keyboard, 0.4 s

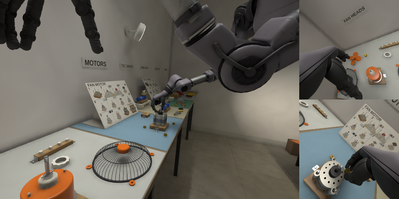R 68 255 907, 0 100 -1, -99 0 15, 12, tips 14 34 124, 22 61 125, 5 61 125, -12 42 56, -28 40 51. L -144 -34 236, 0 100 0, 100 0 4, 96, tips 15 12 123, 26 -105 124, 5 -106 125, -16 -106 122, -40 -102 103. Base. Camera 360, 1 20 98, 100 -5 0

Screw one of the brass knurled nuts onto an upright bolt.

R> a1 w2 e45 x12 ring 0 1 -1
